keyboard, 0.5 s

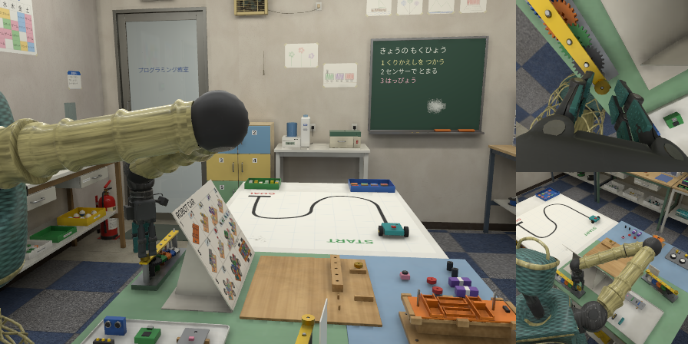R -331 446 1224, 0 100 0, 51 0 -86, 38. Base. Camera 1309, 0 18 98, 100 1 0

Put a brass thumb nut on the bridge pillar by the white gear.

> d10 r129 w2
